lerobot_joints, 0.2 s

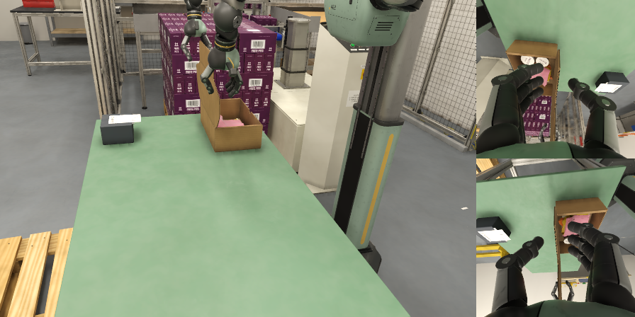R joints 109 44 -124 83 -58 32 -48, 605 -270 260, -1 34 -94, -100 -1 0, 39, tips 0 -29 145, 23 28 147, 0 28 147, -23 28 146. L joints 105 37 -116 90 -57 23 -31, 592 150 257, 0 -33 -94, 100 3 -1, 40, tips 0 30 145, 23 -28 146, 0 -28 146, -23 -28 147. Torso joints 893. Base. Camera 808 1181 587, -23 -85 -48, -97 24 4
{"right_j1.pos": 109.3, "right_j2.pos": 44.3, "right_j3.pos": -123.8, "right_j4.pos": 82.6, "right_j5.pos": -58.0, "right_j6.pos": 31.6, "right_j7.pos": -48.3, "right_grip.pos": 31, "right_thumb_x.pos": 0.0, "right_thumb_y.pos": -29.1, "right_thumb_z.pos": 144.8, "right_index_x.pos": 23.0, "right_index_y.pos": 27.7, "right_index_z.pos": 146.7, "right_middle_x.pos": 0.0, "right_middle_y.pos": 28.0, "right_middle_z.pos": 146.9, "right_ring_x.pos": -23.0, "right_ring_y.pos": 28.2, "right_ring_z.pos": 146.3, "left_j1.pos": 105.2, "left_j2.pos": 36.8, "left_j3.pos": -115.5, "left_j4.pos": 89.9, "left_j5.pos": -56.9, "left_j6.pos": 23.4, "left_j7.pos": -30.9, "left_grip.pos": 32, "left_thumb_x.pos": 0.0, "left_thumb_y.pos": 30.1, "left_thumb_z.pos": 144.5, "left_index_x.pos": 23.0, "left_index_y.pos": -27.8, "left_index_z.pos": 146.5, "left_middle_x.pos": 0.0, "left_middle_y.pos": -27.7, "left_middle_z.pos": 146.3, "left_ring_x.pos": -23.0, "left_ring_y.pos": -27.7, "left_ring_z.pos": 146.5, "t1.pos": 892.7, "forward.pos": 0.0, "left.pos": 0.0, "turn_left.pos": 0.0}

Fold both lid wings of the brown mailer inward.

{"right_j1.pos": 109.0, "right_j2.pos": 44.2, "right_j3.pos": -123.7, "right_j4.pos": 82.4, "right_j5.pos": -57.9, "right_j6.pos": 31.5, "right_j7.pos": -48.3, "right_grip.pos": 31, "right_thumb_x.pos": 0.0, "right_thumb_y.pos": -29.4, "right_thumb_z.pos": 144.4, "right_index_x.pos": 23.0, "right_index_y.pos": 27.7, "right_index_z.pos": 146.8, "right_middle_x.pos": 0.0, "right_middle_y.pos": 27.9, "right_middle_z.pos": 146.9, "right_ring_x.pos": -23.0, "right_ring_y.pos": 28.4, "right_ring_z.pos": 146.4, "left_j1.pos": 105.0, "left_j2.pos": 36.6, "left_j3.pos": -115.5, "left_j4.pos": 89.8, "left_j5.pos": -56.8, "left_j6.pos": 23.4, "left_j7.pos": -30.9, "left_grip.pos": 32, "left_thumb_x.pos": 0.0, "left_thumb_y.pos": 29.7, "left_thumb_z.pos": 144.4, "left_index_x.pos": 23.0, "left_index_y.pos": -27.6, "left_index_z.pos": 146.9, "left_middle_x.pos": 0.0, "left_middle_y.pos": -27.8, "left_middle_z.pos": 146.0, "left_ring_x.pos": -23.0, "left_ring_y.pos": -27.6, "left_ring_z.pos": 146.9, "t1.pos": 892.6, "forward.pos": -0.2, "left.pos": 0.0, "turn_left.pos": 0.0}
